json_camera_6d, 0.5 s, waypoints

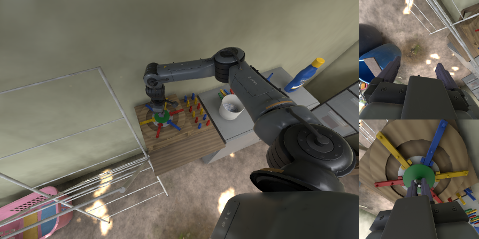R -104 -34 808, 0 47 88, 11 -88 47, 15. L -275 289 165, 0 47 88, 58 -72 39, 94. Base. Head -55 62. Camera 836, 0 -47 -88
{"right": {"position": [-0.104, -0.034, 0.808], "rotation": [-0.993, -0.101, 0.054, 0.115, -0.875, 0.470], "gripper": 0.015}, "left": {"position": [-0.275, 0.289, 0.165], "rotation": [-0.816, -0.509, 0.274, 0.578, -0.719, 0.387], "gripper": 0.094}, "base": [0.000, 0.000, 0.000], "head": [-0.956, 1.077]}

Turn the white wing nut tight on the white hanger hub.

{"right": {"position": [-0.104, -0.034, 0.808], "rotation": [-0.309, -0.838, 0.450, 0.951, -0.273, 0.145], "gripper": 0.013}, "left": {"position": [-0.275, 0.289, 0.165], "rotation": [-0.816, -0.509, 0.273, 0.578, -0.719, 0.387], "gripper": 0.094}, "base": [0.000, 0.000, 0.000], "head": [-0.955, 1.077]}
